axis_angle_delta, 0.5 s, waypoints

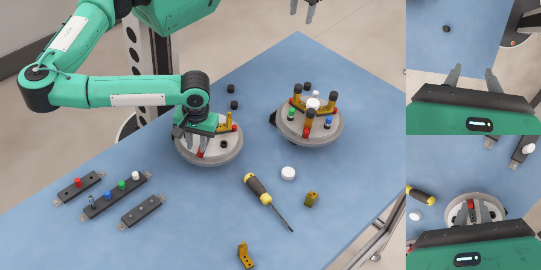R 533 -325 109, 0 0 -100, -85 -52 0, 26. L 395 239 198, 0 0 -100, -100 0 0, 56. Base. Camera 1193 -871 1116, -50 43 -75, 66 75 0

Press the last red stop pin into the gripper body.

right position: -9.8 -16.6 -0.9; rotation: 0.01 -0.01 1.00 7.7; gripper: 3.2
left position: -0.1 -0.1 0.1; rotation: 0.76 -0.64 -0.12 0.1
base: 0.0 0.0 0.0
